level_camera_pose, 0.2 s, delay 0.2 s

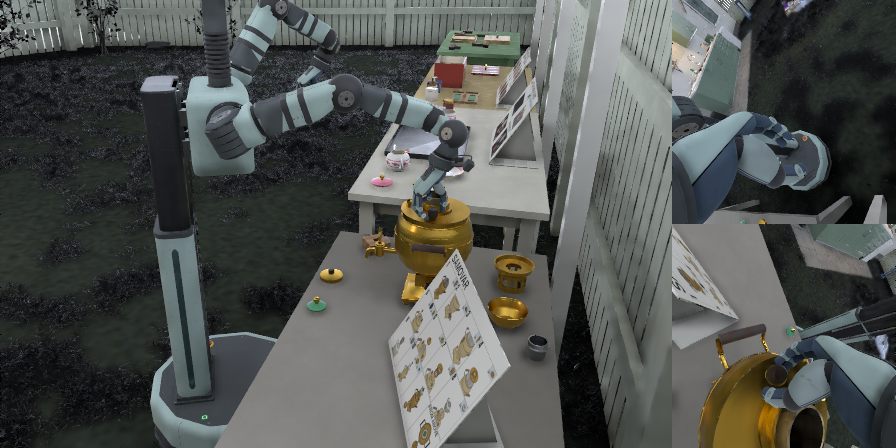R 244 638 1378, 30 95 4, -94 30 -15, 33, tips 13 16 104, 20 62 106, 5 62 105, -8 34 55. L -95 535 2100, 13 99 3, 97 -13 21, 35, tips 13 -15 104, 20 -63 105, 6 -63 106, -8 -33 55. Base. Camera 1611, 0 44 90, 100 0 0
R561659594530595504406530485033t500500500i500500500m500500500r500500500 L476634775513599503597487521035t500500500i500500500m500500500r500500500 B500500500

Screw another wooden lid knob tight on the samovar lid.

R561659594516596521440527425033 Lr500500499
